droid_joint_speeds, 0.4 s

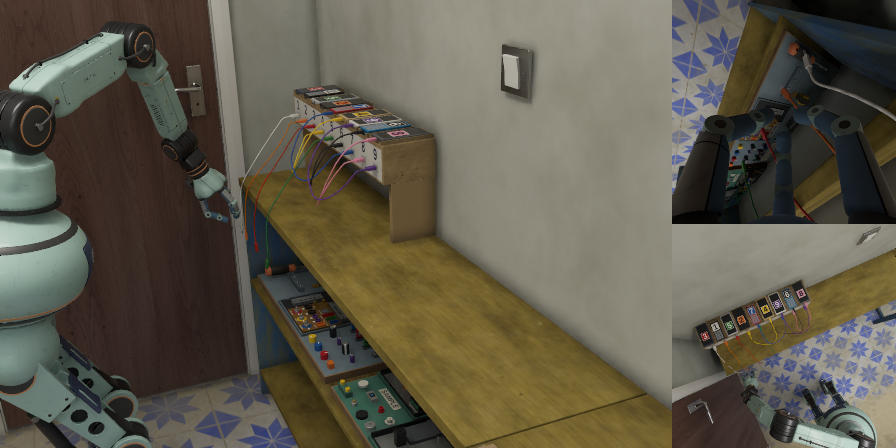R joints -42 64 84 -77 25 118, 487 374 698, 46 -4 -89, 88 -8 46, 25, tips 0 -20 147, 18 10 147, -17 10 146. Torso joints 277. Base. Camera -34 -1595 1460, 37 85 -37, 91 -41 -5

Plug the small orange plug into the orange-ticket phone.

[0.03, 0.27, -0.37, 0.27, 0.07, -0.12, 0.83, 0.000, 0.000, 0.000, 0.000, 0.000, 0.000, 0.000, 0.000, 0.000, 0.000, 0.000, 0.000, 0.000]
